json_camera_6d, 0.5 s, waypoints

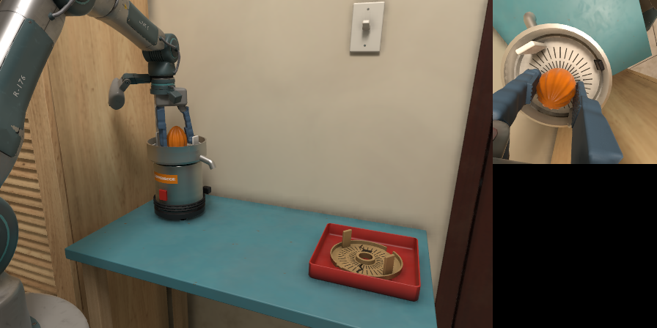R -221 -60 1013, 0 96 28, -94 9 -33, 56. Camera 439, 0 -96 -28
{"arm": {"position": [-0.221, -0.060, 1.013], "rotation": [0.340, 0.268, -0.901, -0.940, 0.094, -0.327], "gripper": 0.056}}

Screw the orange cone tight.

{"arm": {"position": [-0.221, -0.061, 1.017], "rotation": [0.187, 0.279, -0.942, -0.982, 0.050, -0.180], "gripper": 0.047}}
